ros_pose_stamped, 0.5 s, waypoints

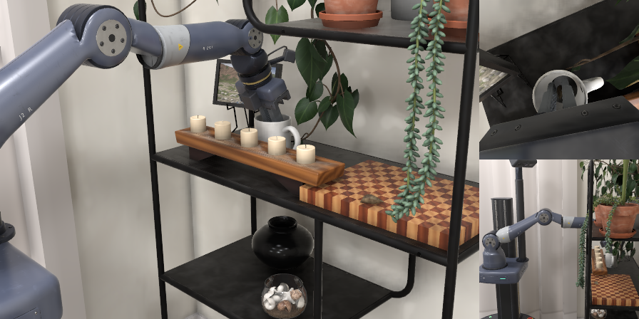R 33 760 71, 2 41 -91, 100 -6 0, 13. Camera 945 -189 438, -70 64 -32, 68 73 -3
pose: {position: {x: 0.0334, y: 0.7605, z: 0.0709}, orientation: {x: -0.711, y: -0.670, z: -0.154, w: 0.145}}
gripper: {position: 0.0130}

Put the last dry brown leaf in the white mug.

pose: {position: {x: 0.0345, y: 0.7616, z: 0.0662}, orientation: {x: -0.712, y: -0.669, z: -0.153, w: 0.145}}
gripper: {position: 0.0190}
